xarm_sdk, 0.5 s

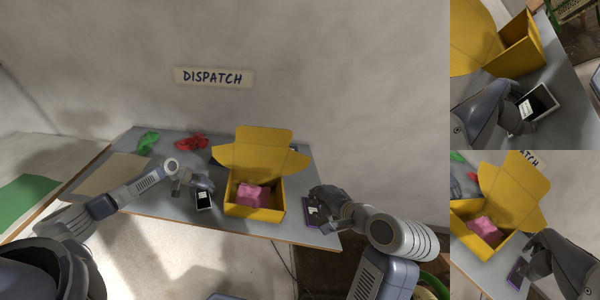R 423 -217 203, 20 5 -98, 95 22 21, 15, tips 15 26 124, 15 67 125, 7 44 74, -10 41 66, -22 39 59. L 509 192 17, 0 0 -100, -35 94 0, 62, tips 16 -9 124, 21 -86 125, 4 -86 125, -12 -85 122, -27 -82 109. Base. Head 10 42. Camera 116 15 684, 73 13 -67, 17 -98 0
right.set_servo_cartesian([422.5, -216.9, 202.8, 168.1, -0.1, 102.8])
right.set_gripper_position(128)
right.move_thumb(15.0, 25.9, 124.2)
right.move_index(15.2, 67.2, 125.2)
right.move_middle(6.6, 43.6, 74.2)
right.move_ring(-10.1, 40.6, 65.9)
right.move_little(-21.6, 39.2, 59.3)
left.set_servo_cartesian([509.3, 191.6, 17.3, 179.8, 0.1, -159.3])
left.set_gripper_position(552)
left.move_thumb(16.0, -8.9, 124.4)
left.move_index(20.9, -86.3, 125.4)
left.move_middle(4.1, -86.3, 125.3)
left.move_ring(-12.3, -85.3, 121.7)
left.move_little(-27.5, -81.8, 108.9)
base.move(0.0, 0.0, 0.0)
head.move(10.0, 42.1)

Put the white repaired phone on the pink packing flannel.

right.set_servo_cartesian([422.3, -216.8, 203.0, 168.1, -0.1, 102.8])
right.set_gripper_position(125)
right.move_thumb(15.1, 26.0, 124.2)
right.move_index(15.0, 67.0, 125.2)
right.move_middle(5.7, 43.2, 73.9)
right.move_ring(-10.1, 40.6, 65.7)
right.move_little(-20.9, 39.4, 58.8)
left.set_servo_cartesian([509.5, 191.6, 34.2, 179.9, 0.1, -159.3])
left.set_gripper_position(424)
left.move_thumb(16.7, -36.0, 120.2)
left.move_index(20.8, -70.2, 124.2)
left.move_middle(4.3, -77.3, 124.2)
left.move_ring(-12.1, -82.0, 121.6)
left.move_little(-27.4, -81.7, 108.9)
base.move(0.0, 0.1, 0.0)
